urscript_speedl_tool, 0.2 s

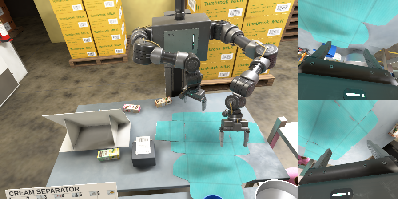R 194 737 828, 12 99 12, -74 1 68, 110. L 337 785 571, -6 85 -53, 100 4 -6, 100. Base. Camera 1685, -6 63 77, 100 9 0

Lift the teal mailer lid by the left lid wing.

speedl(in_tool([0.079, -0.055, 0.101, 0.37, -0.09, 2.06]), a=5) # right
rq_move(0) # right
speedl(in_tool([0.000, 0.000, 0.000, 0.00, 0.00, 0.00]), a=5) # left
rq_move(23) # left
set_base([0.000, 0.000, 0.00])
